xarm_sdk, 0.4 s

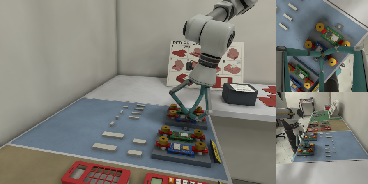R 269 -297 14, 22 -8 -97, -97 -8 -21, 11, tips 0 -9 165, 12 5 167, -12 5 166. Base. Camera 308 315 298, 21 -93 -30, -97 -22 2
arm.set_servo_cartesian([269.2, -297.2, 14.4, -167.9, -5.5, -86.2])
arm.set_gripper_position(54)
arm.move_thumb(0.0, -9.4, 165.4)
arm.move_index(12.3, 5.5, 166.9)
arm.move_middle(-12.3, 4.8, 166.3)
base.move(0.0, 0.0, 0.0)

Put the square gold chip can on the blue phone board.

arm.set_servo_cartesian([269.1, -297.4, 12.3, -168.0, -5.5, -86.3])
arm.set_gripper_position(0)
arm.move_thumb(0.0, -9.2, 165.5)
arm.move_index(7.6, 4.7, 164.7)
arm.move_middle(-8.1, 4.4, 164.8)
